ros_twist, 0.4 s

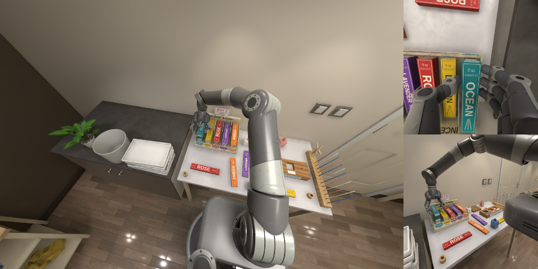R 632 322 173, -5 4 -100, -1 100 4, 38, tips 0 -31 176, 30 30 177, 0 30 178, -30 29 178. Base. Camera 12 173 950, 59 14 -79, 22 -97 0

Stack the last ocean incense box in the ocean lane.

twist: {linear: {x: 0.016, y: -0.001, z: -0.061}, angular: {x: 0.00, y: 0.00, z: 0.00}}
gripper: {position: 0.023}
thumb: {thumb_x: 0.000, thumb_y: 0.000, thumb_z: 0.000}
index: {index_x: 0.000, index_y: 0.000, index_z: 0.000}
middle: {middle_x: 0.000, middle_y: 0.000, middle_z: 0.000}
ring: {ring_x: 0.000, ring_y: 0.000, ring_z: 0.000}
cmd_vel: {linear: {x: 0.000, y: 0.000}, angular: {z: 0.000}}
